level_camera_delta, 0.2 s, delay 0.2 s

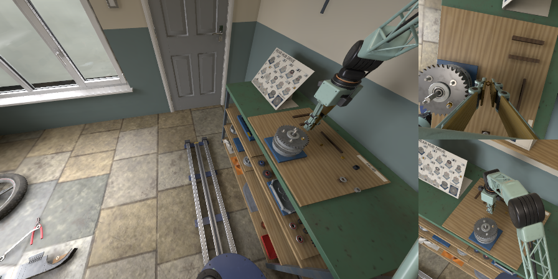R 537 525 530, 1 100 1, 97 -1 25, 12. Camera 647, 0 77 64, 100 0 0

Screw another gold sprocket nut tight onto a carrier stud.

R452458487498432500496
